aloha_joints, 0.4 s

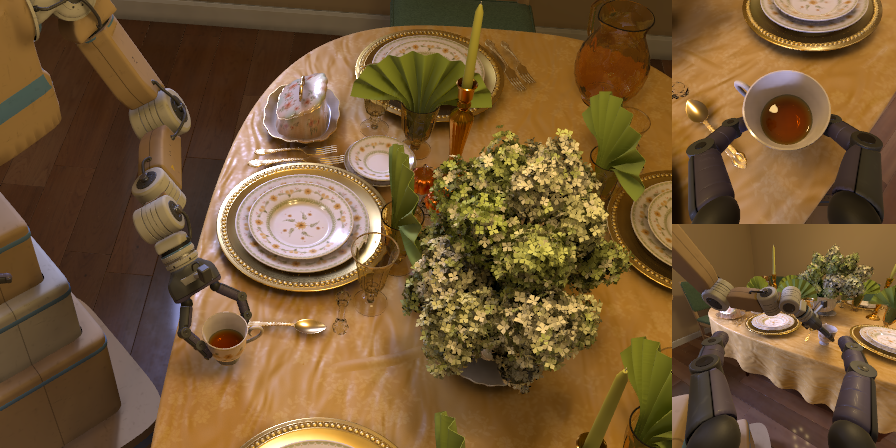R joints -10 20 -8 132 -58 -4 124, 272 -25 241, 31 95 -7, 95 -31 -2, 126, tips 0 -74 146, 0 74 147. L joints 22 21 -40 92 6 -59 130, 549 223 68, 74 2 -67, 2 -100 0, 61, tips 0 42 145, 0 -36 139. Torso joints 519. Camera 1383 -291 1396, -51 46 -73, 65 76 3
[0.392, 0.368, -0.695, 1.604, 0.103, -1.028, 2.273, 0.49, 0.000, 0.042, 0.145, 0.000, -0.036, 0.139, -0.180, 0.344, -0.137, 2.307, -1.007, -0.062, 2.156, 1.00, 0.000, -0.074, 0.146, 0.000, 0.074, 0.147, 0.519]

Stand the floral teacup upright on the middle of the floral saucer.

[0.316, 0.468, -0.613, 1.817, 0.160, -1.192, 2.282, 0.37, 0.000, 0.028, 0.143, 0.000, -0.018, 0.134, -0.180, 0.344, -0.137, 2.307, -1.007, -0.062, 2.156, 1.00, 0.000, -0.074, 0.146, 0.000, 0.074, 0.147, 0.519]
